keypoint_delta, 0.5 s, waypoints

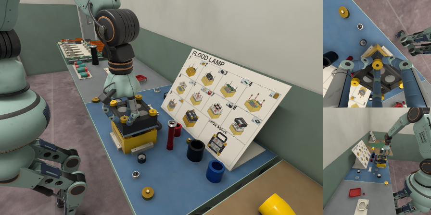R -94 319 436, 0 100 1, -71 -1 70, 26, tips 0 -21 146, 18 11 147, -18 10 147. Base. Camera 459, 3 53 84, 100 -5 0

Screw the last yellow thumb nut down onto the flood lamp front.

R500502501464499507537499492t500510497i488493495m513493494 B500500500
